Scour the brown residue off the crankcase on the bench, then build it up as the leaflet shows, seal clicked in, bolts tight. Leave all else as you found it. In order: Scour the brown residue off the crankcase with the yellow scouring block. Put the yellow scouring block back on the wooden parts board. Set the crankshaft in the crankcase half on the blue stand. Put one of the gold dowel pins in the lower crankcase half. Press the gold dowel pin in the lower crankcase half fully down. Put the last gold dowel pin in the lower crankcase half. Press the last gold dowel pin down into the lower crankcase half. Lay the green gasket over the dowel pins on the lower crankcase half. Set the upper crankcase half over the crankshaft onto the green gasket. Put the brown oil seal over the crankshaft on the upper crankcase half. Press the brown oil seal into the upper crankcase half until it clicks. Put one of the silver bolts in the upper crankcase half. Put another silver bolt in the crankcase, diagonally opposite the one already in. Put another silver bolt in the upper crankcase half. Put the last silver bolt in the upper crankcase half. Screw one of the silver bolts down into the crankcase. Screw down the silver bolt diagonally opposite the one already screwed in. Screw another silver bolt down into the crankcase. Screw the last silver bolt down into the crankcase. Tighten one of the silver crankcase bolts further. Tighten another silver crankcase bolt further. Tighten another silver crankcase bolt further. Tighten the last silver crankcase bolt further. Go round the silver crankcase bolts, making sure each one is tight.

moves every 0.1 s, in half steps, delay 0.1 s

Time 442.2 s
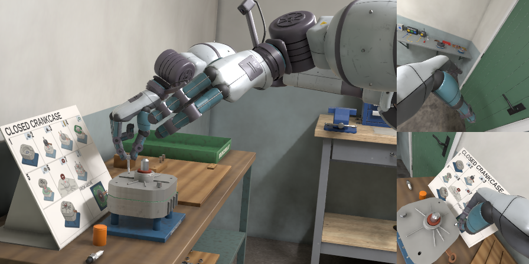C510 R458587656500600500405500470000t522547653i524572654m509555579e557532753 L490536503422561513514496599119t521514652i530370654m506370654e627504455

R500512500
R502512499
R502510499
R502512499
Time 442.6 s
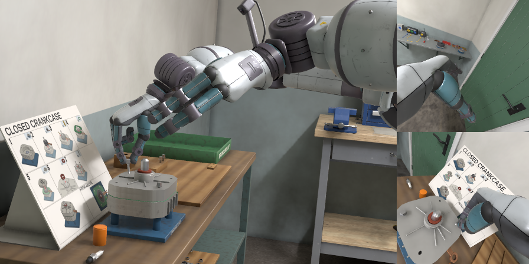C510 R458590656500600500405500470000t523547653i524573655m509556578e557534753 L490536503422561513514496599119t521514652i530370654m506370654e627504455

R503512501
R503512501
R503512501t500507497i501491497
R500512500t500503498i501495498
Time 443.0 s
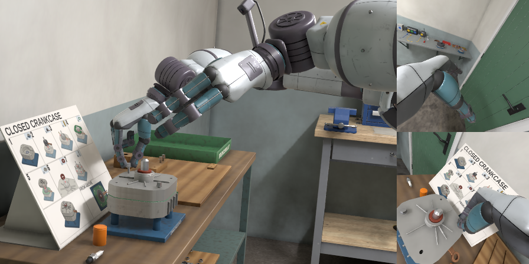C510 R458592656500600500405500470000t523548653i524573655m509556578e557535753 L490536503422561513514496599119t521514652i530370654m506370654e627504455

R500512500t500502499i500496499m500500501
R500512500m500499502
R502510499t501504499i500496499
Rt501506498i501494498m500500501
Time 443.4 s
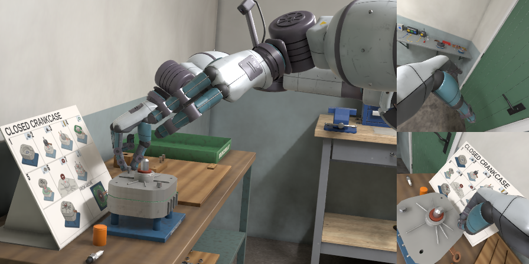C510 R458594657500600500405500470000t522547653i524572655m509556579e557536753 L490536503422561513514496599119t521514652i530370654m506370654e627504455

Rt500508498i501492497
Rt499502500i500497499m500501499
Rt500502500
Ri500498499m500499500
Rt501501500i500499500m500499501
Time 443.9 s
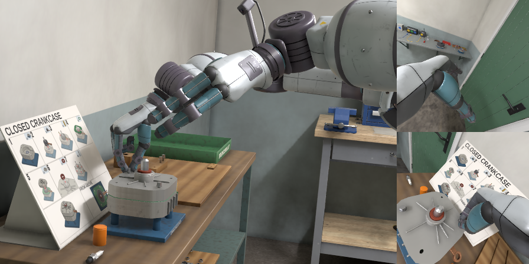C510 R458595657500600500405500470000t521549652i524571654m509556579e557537753 L490536503422561513514496599119t521514652i530370654m506370654e627504455

Rt501500500i500499500
Rt501500499i500499499
Rt501499499i500501499
Rt501497500i500502500
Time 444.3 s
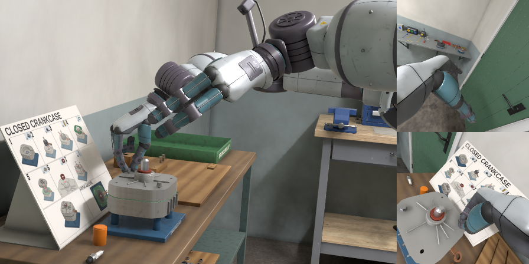C510 R458595656500600500405500470000t522548652i524571654m509555580e557537753 L490536503422561513514496599119t521514652i530370654m506370654e627504455

Rt500494500i499505500
Rt500494500i499505500
Rt500497500
Rt500497501i500502501m500500502
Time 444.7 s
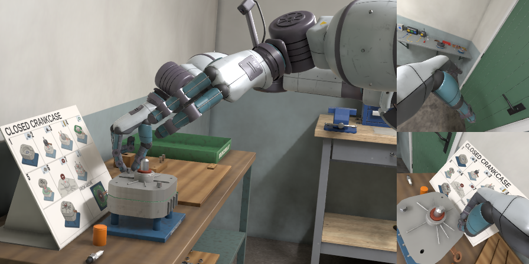C510 R459595656500600500405500470003t522543652i524576654m509555580e557537753 L490536503422561513514496599119t521514652i530370654m506370654e627504455

Rt500497501i500501501m500497506
Rt500496501i500501501m500499509
Rm500500508
Rm500501506
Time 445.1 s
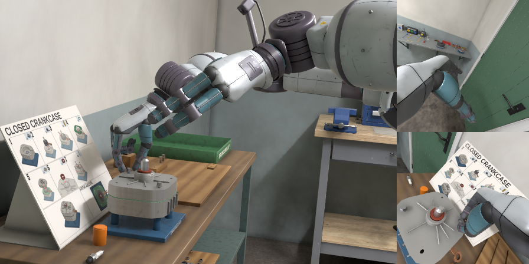C510 R458595656500600500405500470006t522539653i524578655m509553588e557537753 L490536503422561513514496599119t521514652i530370654m506370654e627504455

Rm500501504
R500500500
R499484503e500484500
R499462507t500499500i500501500
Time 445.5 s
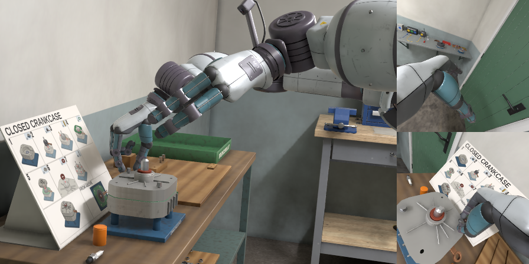C510 R459595656500600500405500470008t522538653i524578655m509554592e557537753 L490536503422561513514496599119t521514652i530370654m506370654e627504455

R502448533t500497500i500502500
R508456564
R509462594e551482550
R512468608e557484553
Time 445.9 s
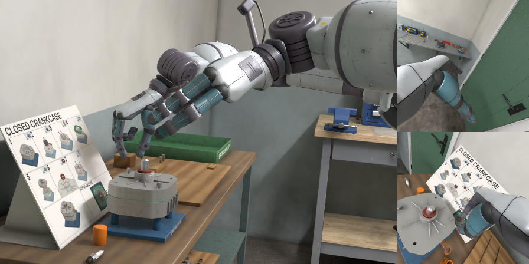C510 R459586665499600500405499470011t522536653i524580655m509555593e561533757 L490536503422561514514496599119t521514652i530370654m506370654e627504455

R510470613e562490555
R510476613e563496552
R509478614e559494545
R511484615e561500544
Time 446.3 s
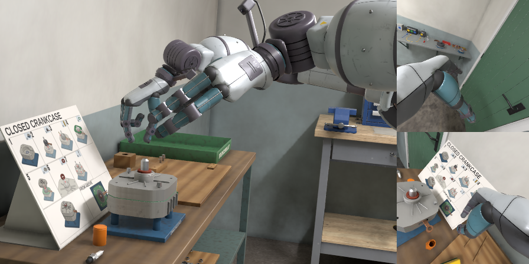C510 R462580688499600500405499470012t521535653i524580655m509555593e573530768 L490536503422561514514496599119t521514652i530370654m506370654e627503455

R512490617e562502541
R512498617e560506538
R510496616e554504532
R510502616e553508530
